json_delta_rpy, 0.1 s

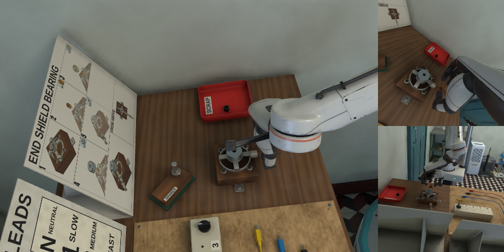R 662 -14 60, 2 -2 -100, 18 -98 3, 21, tips 24 37 155, 24 96 157, 9 62 105, -14 57 93, -30 55 84. Base. Camera 686 548 835, 16 -63 -76, -99 -9 -14

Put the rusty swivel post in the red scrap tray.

{"arm": {"position": {"x": -0.4, "y": -0.2, "z": -0.5}}}
